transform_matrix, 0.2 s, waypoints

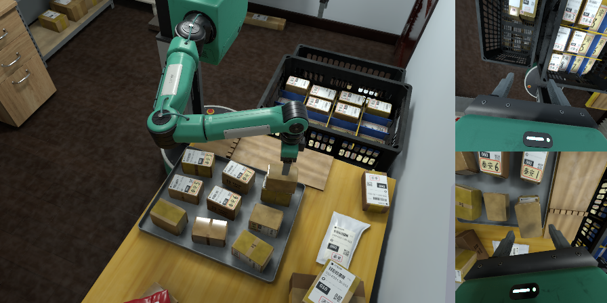R 532 -508 968, 0 1 -100, -27 96 1, 74. L 450 272 1048, 0 0 -100, 0 -100 0, 74. Base. Camera 628 -1223 1916, -24 57 -79, 92 38 0
right matrix: -0.964 -0.268 0.000 0.532 -0.268 0.963 0.010 -0.508 -0.002 0.010 -1.000 0.968; gripper: 0.074
left matrix: 1.000 -0.003 0.000 0.450 -0.003 -1.000 0.004 0.272 0.000 -0.004 -1.000 1.048; gripper: 0.074
base: 0.000 0.000 0.000

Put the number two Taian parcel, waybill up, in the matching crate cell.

right matrix: -0.975 -0.221 -0.002 0.531 -0.221 0.975 0.001 -0.512 0.002 0.002 -1.000 0.961
left matrix: 1.000 -0.003 0.000 0.450 -0.003 -1.000 0.003 0.273 0.000 -0.003 -1.000 1.047
